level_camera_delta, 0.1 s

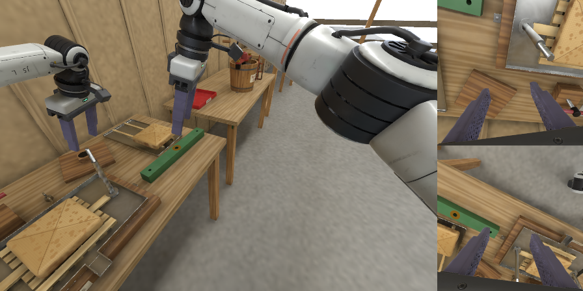R -97 236 406, -26 96 4, -13 0 -99, 70. L -423 325 450, -33 94 5, -14 0 -99, 69. Base. Head 0 38. Camera 1298, 0 62 79, 100 0 0

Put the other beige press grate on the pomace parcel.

R499500500500500500500 L499500500500500500500 B501500518
